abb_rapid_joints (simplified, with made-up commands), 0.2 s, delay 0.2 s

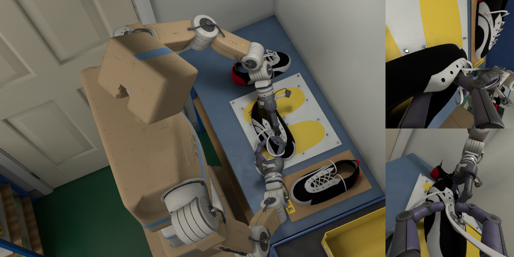R joints 23 15 -65 53 -11 40 72, 374 16 72, 34 94 -7, 77 -23 60, 18, tips 0 -18 130, 0 17 130. L joints 60 16 -97 53 -36 24 -149, 416 43 48, -5 -69 -72, -9 -71 70, 0, tips 0 6 146, 0 -5 148. Torso joints 620. Base. Camera 51 -580 1660, 5 43 -90, 92 -37 -12
T_ROB_R: MoveAbsJ [22.6,15.5,-65.3,53.0,-10.7,40.5,72.3], v10, fine, tool0;
T_ROB_R: g_MoveTo 18.1;
T_ROB_R: Set_thumb [0.0,-17.9,130.1];
T_ROB_R: Set_index [0.0,16.8,130.5];
T_ROB_L: MoveAbsJ [59.9,15.6,-97.3,52.8,-36.3,23.7,-148.7], v10, fine, tool0;
T_ROB_L: g_MoveTo 0.0;
T_ROB_L: Set_thumb [0.0,5.6,146.4];
T_ROB_L: Set_index [0.0,-5.1,147.6];
Set_torso [619.8];
Set_base [0.0,0.0,0.0];

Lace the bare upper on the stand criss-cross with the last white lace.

T_ROB_R: MoveAbsJ [6.7,23.7,-54.2,83.0,-4.8,10.0,93.1], v600, fine, tool0;
T_ROB_R: g_MoveTo 33.8;
T_ROB_R: Set_thumb [0.0,-25.7,130.1];
T_ROB_R: Set_index [0.0,24.7,130.5];
T_ROB_L: MoveAbsJ [59.9,15.4,-97.4,52.4,-36.2,24.0,-148.7], v10, fine, tool0;
T_ROB_L: Set_thumb [0.0,-11.3,137.9];
T_ROB_L: Set_index [0.0,21.1,133.0];
Set_base [0.1,0.0,0.0];
